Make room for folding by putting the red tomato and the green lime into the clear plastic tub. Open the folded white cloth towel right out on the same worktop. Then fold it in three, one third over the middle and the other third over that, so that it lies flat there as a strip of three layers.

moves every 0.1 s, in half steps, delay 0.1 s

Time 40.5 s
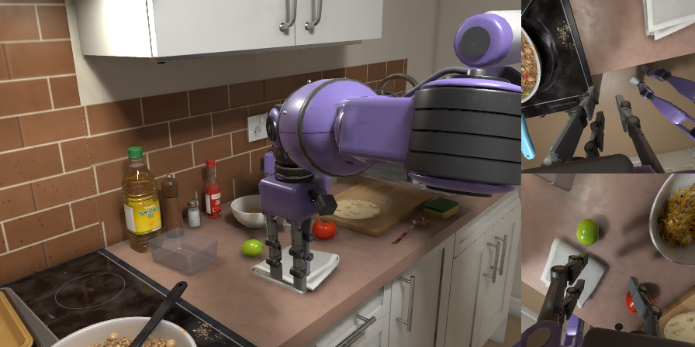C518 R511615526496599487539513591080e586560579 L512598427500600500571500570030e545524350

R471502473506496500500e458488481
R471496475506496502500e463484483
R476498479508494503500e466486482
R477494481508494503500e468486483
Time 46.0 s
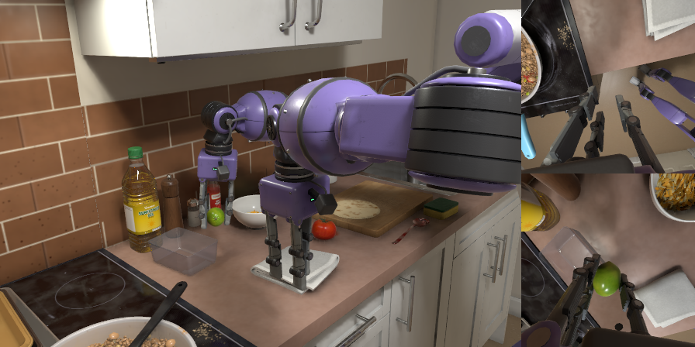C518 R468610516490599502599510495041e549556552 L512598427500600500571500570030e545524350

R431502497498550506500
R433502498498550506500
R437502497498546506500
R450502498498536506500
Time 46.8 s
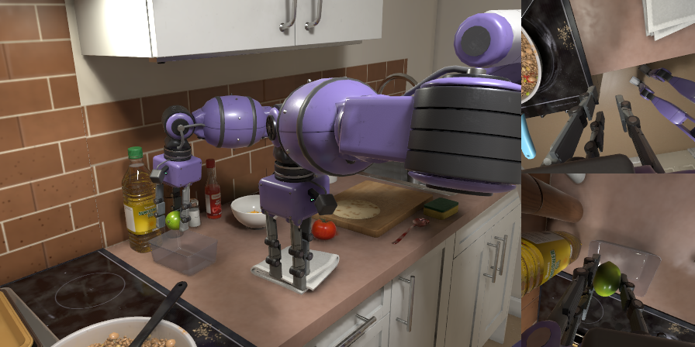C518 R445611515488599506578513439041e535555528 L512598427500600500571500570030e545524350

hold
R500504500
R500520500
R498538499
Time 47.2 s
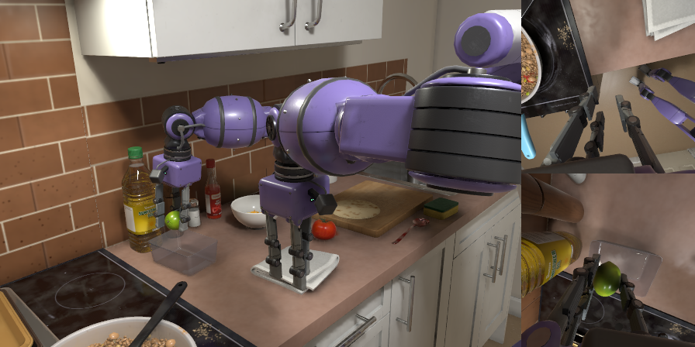C518 R445611515488599506578513439041e535555528 L512598427500600500571500570030e545524350

R497550501499502502500
R497554501
R500554500
R498546499
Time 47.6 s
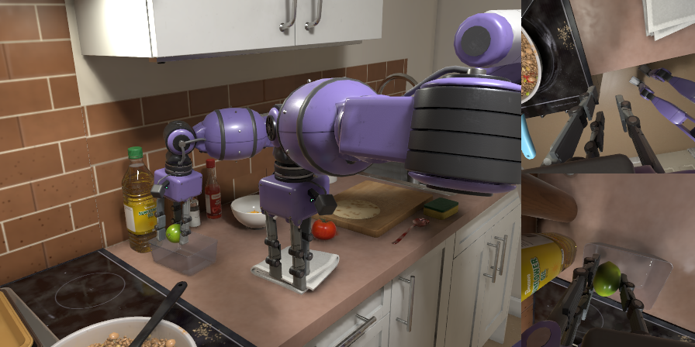C518 R444622515487599506578513438041e535560527 L512598427500600500571500570030e545524350

R499538502
R500530500
R500518500
hold
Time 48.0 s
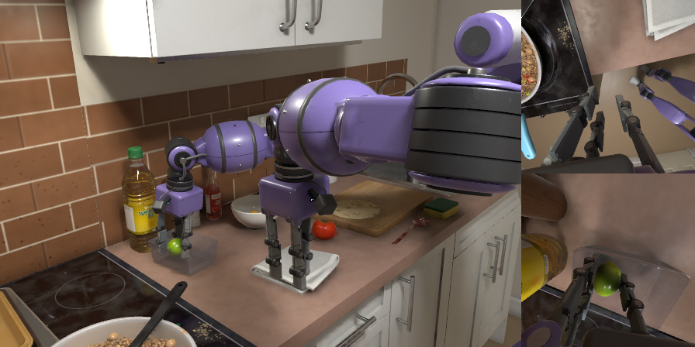C518 R444630515487599506578514438041e535564526 L512598427500600500571500570030e545524350

hold
hold
R500500500500500500510
hold
hold
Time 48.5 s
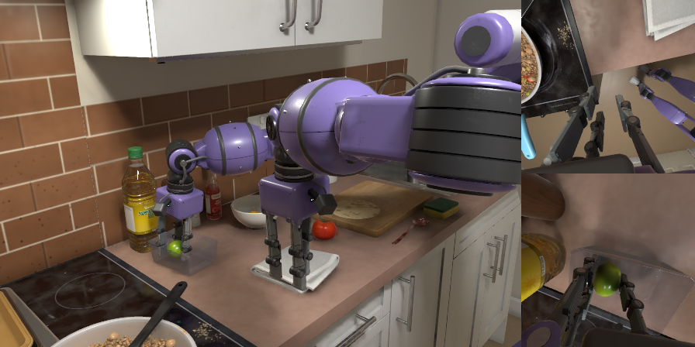C518 R444632515487599506578514438041e535565526 L512598427500600500571500570030e545524350

hold
hold
hold
hold
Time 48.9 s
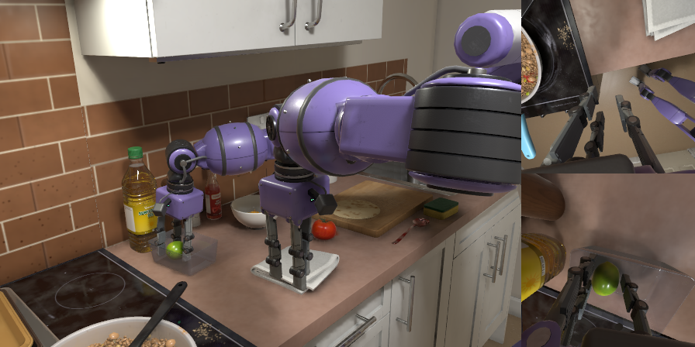C518 R444632515487599506578514438051e535565525 L512598427500600500571500570030e545524350

hold
R502490501
R503472499
R503450499
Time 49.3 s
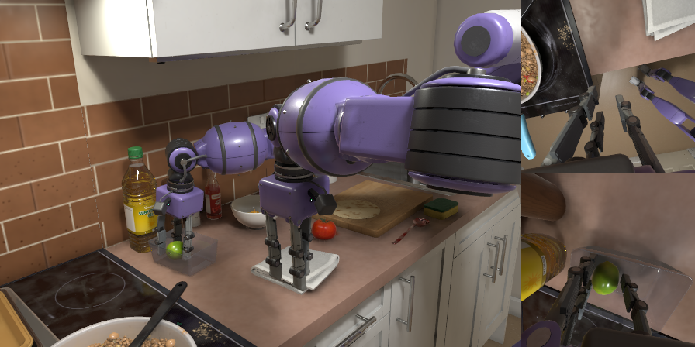C518 R444630515487599506578514438051e535564526 L512598427500600500571500570030e545524350

R505430498
R519426500501494498500
R542440506501484498500
R564462516501472496500
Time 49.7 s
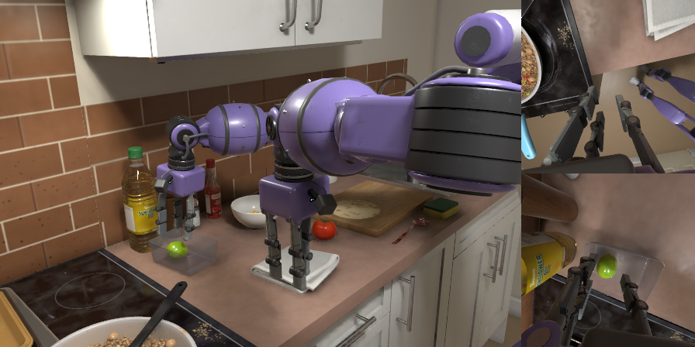C518 R448615515487599506580514441051e536558531 L512598427500600500571500570030e545524350

R585486523502462494500
R596500522502456494500
R602504524503454492500
R600502524503454492500
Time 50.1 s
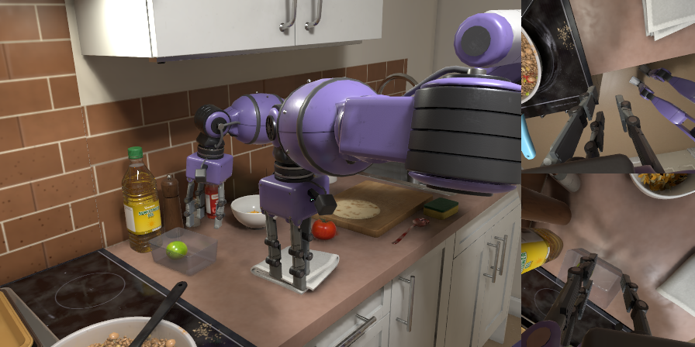C518 R466612519487599505594513467051e548557551 L512598427500600500571500570030e545524350

R600504524502454494500
R600504524503454492500
R600504524503454492500
R598504523503454492500
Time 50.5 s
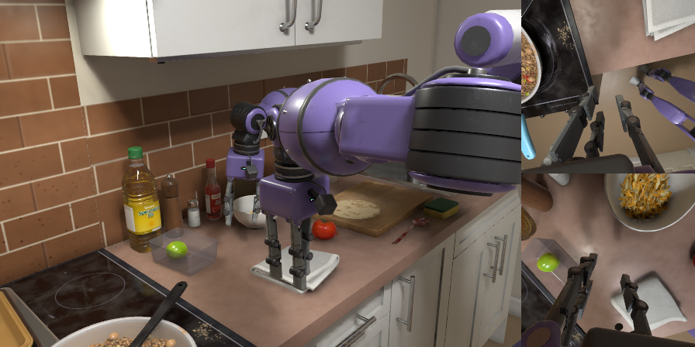C518 R488612524489599504599511502051e563554567 L512598427500600500571500570030e545524350

R600504524503454492500
R600502524502454494500
R600502524502454494500
R600504524503454492500
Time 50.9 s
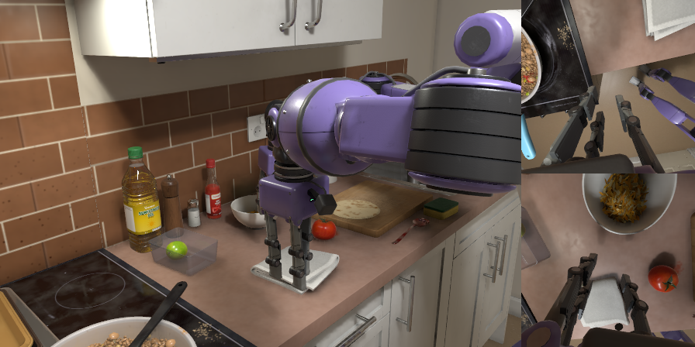C518 R510613530491600503593507536051e580546577 L512598427500600500571500570030e545524350

R599502526503454492500
R597502525502456494500
R594502522502458494500
R580502519502464494500
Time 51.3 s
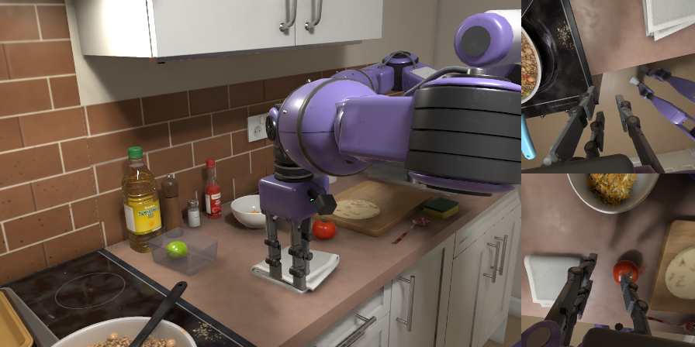C518 R532613535494600503575503566051e598533582 L512598427500600500571500570030e545524350

R561502515502472494500
R537502509501482496500
R513500505
hold
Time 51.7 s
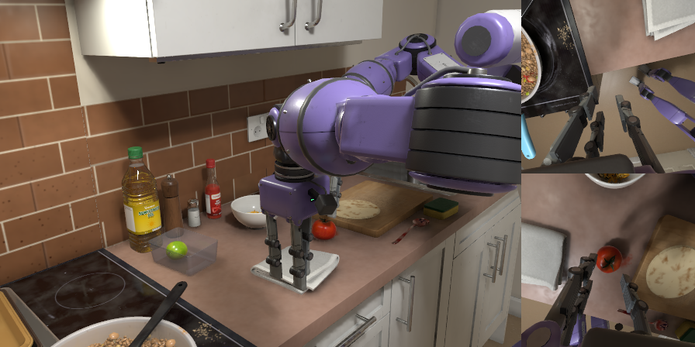C518 R543613537496600504562500579051e609522581 L512598427500600500571500570030e545524350

hold
hold
R497516501500500500540
R497532503500500500540
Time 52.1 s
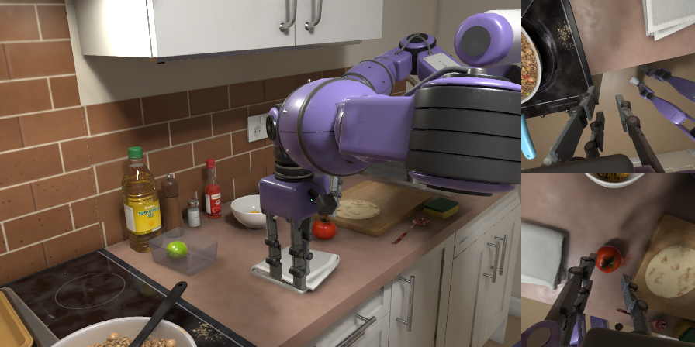C518 R543613538496600504562500578051e610522581 L512598427500600500571500570030e545524350

R496546505498500499540
R494552504500500500540
R494554504500500500540
R492552504499500502536
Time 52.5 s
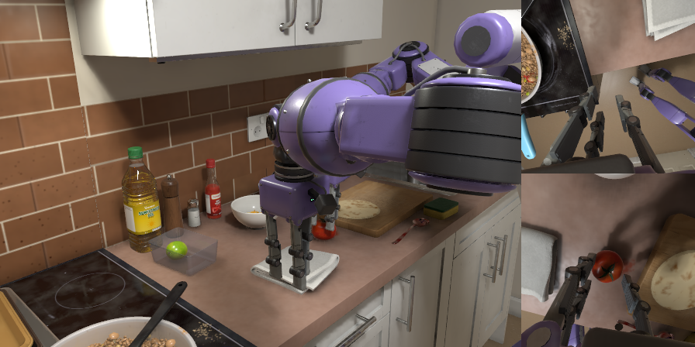C518 R542624539496600503562500579063e606527582 L512598427500600500571500570030e545524350

R494550504
R494544504500500500500
R497532503
R500522500
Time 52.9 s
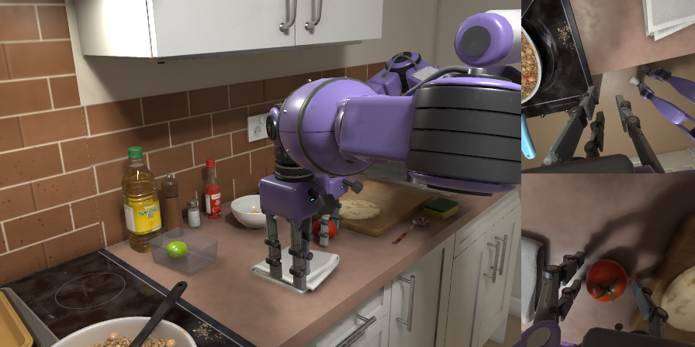C518 R540635539496600503562500579091e603534583 L512598427500600500571500570030e545524350

hold
R504508501
hold
hold
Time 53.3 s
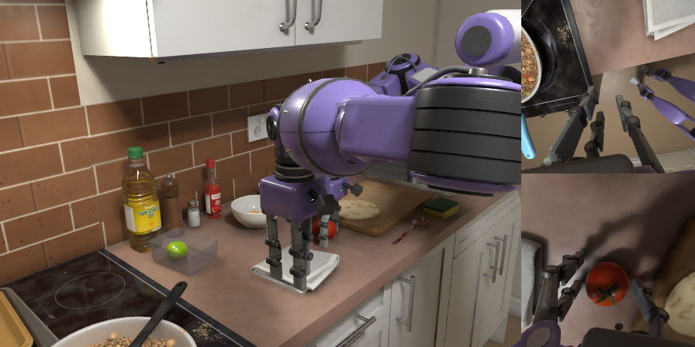C518 R540635539496600502562501579092e602535583 L512598427500600500571500570030e545524350

hold
hold
R501492503502500501490
R501476503502500501490
R499478502500500500461
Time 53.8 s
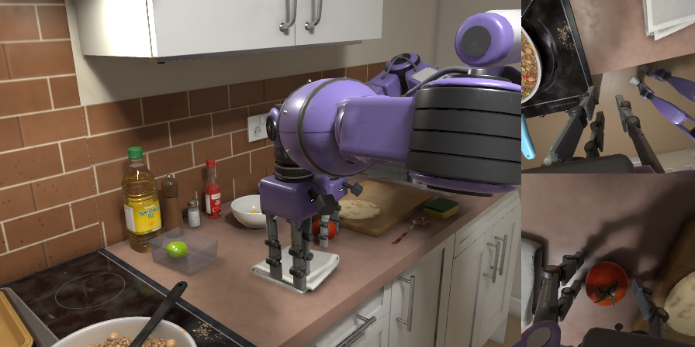C518 R540635539496600502562501579092e603535583 L512598427500600500571500570030e545524350

hold
hold
hold
hold
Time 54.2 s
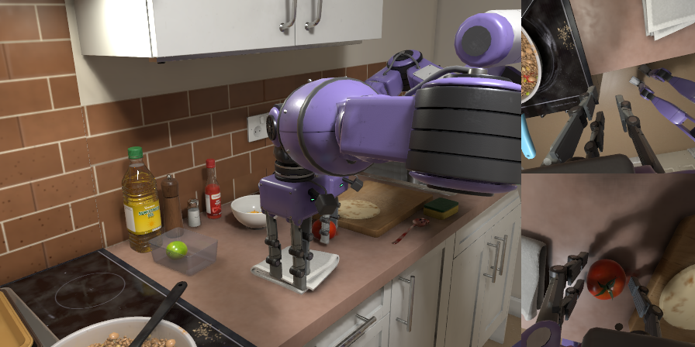C518 R540632540496600503562501579077e603533583 L512598427500600500571500570030e545524350

hold
R498498499
R498496499
hold
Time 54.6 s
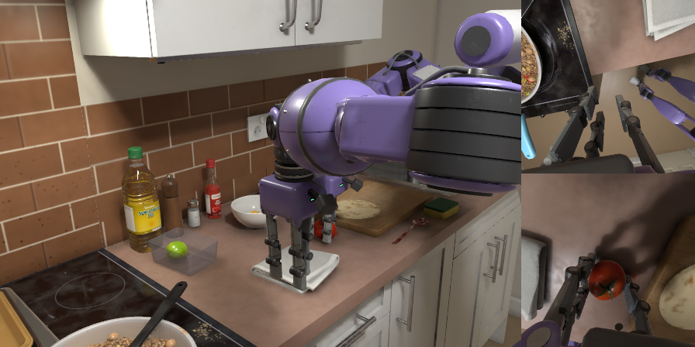C518 R540632540496600503562501579055e603533583 L512598427500600500571500570030e545524350

hold
hold
R498496499
R493480496
R484460492
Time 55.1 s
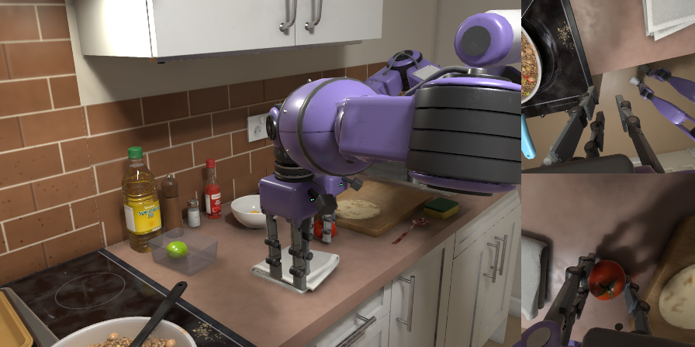C518 R540632540496600503562501579055e603533583 L512598427500600500571500570030e545524350

R472434490
R460418486
R441422480
R425440472
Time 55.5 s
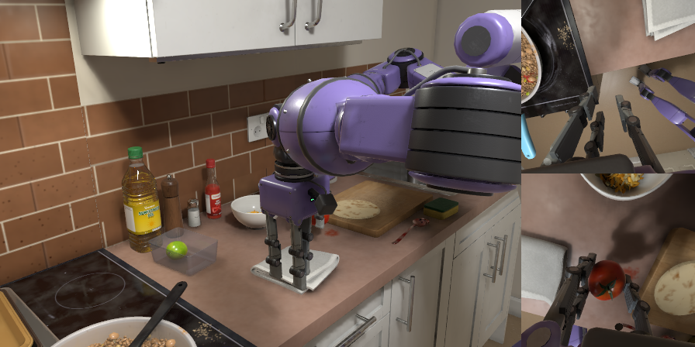C518 R534618537496600503562501579055e602531583 L512598427500600500571500570030e545524350

R410464467
R402484464
R401498462e401560462
R401502462e407548455
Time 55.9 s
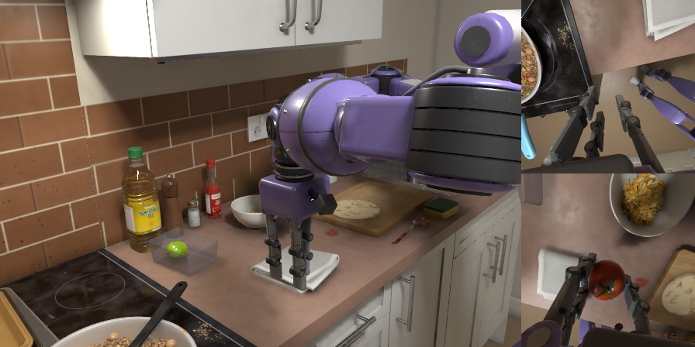C518 R515609531496600502562500578055e585544579 L512598427500600500571500570030e545524350

R399502463e410540448
R399504463
R399504463
R399504463
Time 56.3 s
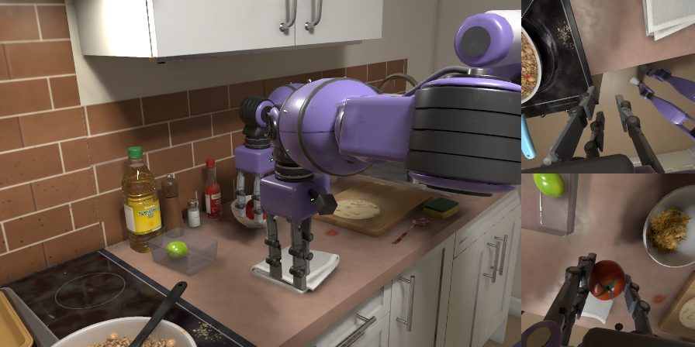C518 R493609522497600502562500578055e565554568 L512598427500600500571500570030e545524350

R399502463503500503500
R400504464
R400502465
R405502467
